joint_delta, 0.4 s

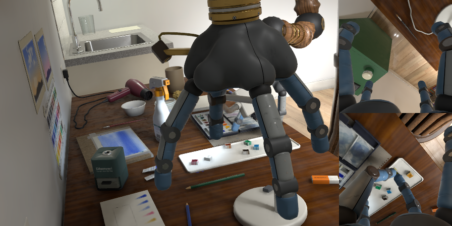R joints -10 -10 -35 112 -6 -103 -46, 333 61 57, 0 0 -100, 1 100 0, 0, tips 0 -11 178, 130 0 170, 0 8 177, -129 0 170. L joints 2 62 69 72 -56 -99 24, 680 661 288, 0 0 -100, 0 -100 0, 195, tips 0 110 179, 110 0 179, 0 -110 179, -110 0 179. Torso joints 501. Base. Camera 848 1082 526, -17 -93 -34, -97 22 -12

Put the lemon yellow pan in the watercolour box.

R534516560512517479415499t500509495i490500505m500485491r508500504 B500500500
